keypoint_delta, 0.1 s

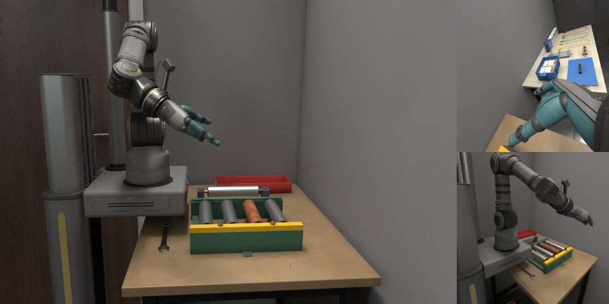R -35 121 771, 83 43 35, 22 32 -92, 60, tips 13 -10 103, 13 87 104, 5 37 63. Base. Camera 465, 0 21 98, 100 -1 0

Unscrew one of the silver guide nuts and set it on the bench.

R519529484524496474497507465t500500500i501502500m500500500 B500500500
